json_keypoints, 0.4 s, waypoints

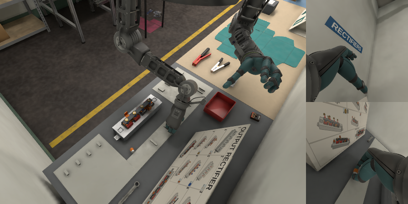R 391 -42 17, 0 -1 -100, 90 -44 1, 8, tips 15 29 124, 15 61 125, 6 44 70, -10 40 62. L 460 93 445, 77 -62 -15, -50 -44 -75, 96, tips 15 12 123, 21 -106 124, 4 -106 125, -13 -107 122. Base. Camera 800 -137 805, -58 -2 -81, -7 100 3
{"right": {"points": [390.6, -40.3, 136.7, 378.1, -35.7, 16.7, 403.2, -48.0, 16.8], "thumb": [15.1, 29.5, 124.2], "index": [15.5, 61.0, 125.2], "middle": [6.3, 43.7, 70.5], "ring": [-9.8, 40.0, 62.0]}, "left": {"points": [367.2, 166.5, 463.1, 431.1, 67.1, 401.6, 488.9, 118.4, 488.1], "thumb": [15.0, 12.0, 123.1], "index": [21.1, -105.7, 124.2], "middle": [4.0, -106.2, 125.3], "ring": [-12.6, -106.9, 121.5]}, "base": [0.0, 0.0, 0.000]}

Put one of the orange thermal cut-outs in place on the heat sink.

{"right": {"points": [390.6, -40.3, 138.7, 381.7, -37.5, 18.7, 399.7, -46.2, 18.8], "thumb": [16.0, 38.0, 122.2], "index": [16.3, 53.9, 122.9], "middle": [6.4, 43.7, 65.6], "ring": [-9.8, 41.0, 57.4]}, "left": {"points": [367.5, 166.6, 463.6, 431.0, 67.1, 401.8, 489.1, 118.0, 488.4]}, "base": [0.2, -0.1, 0.000]}
